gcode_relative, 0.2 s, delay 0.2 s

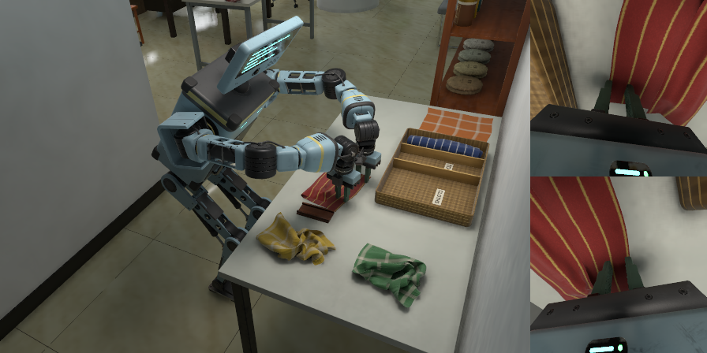R 585 -81 815, 0 1 -100, 96 -28 0, 24. L 617 55 813, 0 0 -100, -98 18 0, 24. Base. Camera 960 -1243 1825, -41 69 -60, 88 47 -7

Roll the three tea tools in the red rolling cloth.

T1 G91 G1 X0.0 Y0.0 Z0.0 A0.0 B0.0 C0.0 S16.7
T2 G91 G1 X-0.5 Y0.7 Z0.0 A-0.1 B-0.2 C0.0 S17.0
